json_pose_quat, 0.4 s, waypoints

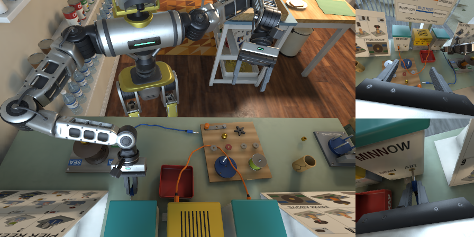R 530 -167 70, 60 -17 -78, -28 -96 0, 14. L 379 283 328, 67 -47 -57, -57 -82 0, 80. Base. Camera 691 -63 742, -51 18 -84, 29 96 3
{"right": {"position": [0.530, -0.167, 0.070], "rotation": [0.047, 0.935, -0.131, 0.325], "gripper": 0.014}, "left": {"position": [0.379, 0.283, 0.328], "rotation": [0.139, 0.846, -0.266, 0.441], "gripper": 0.080}, "base": [0.000, 0.000, 0.000]}

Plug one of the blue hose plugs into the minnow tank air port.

{"right": {"position": [0.546, -0.172, 0.072], "rotation": [0.047, 0.935, -0.130, 0.326], "gripper": 0.000}}
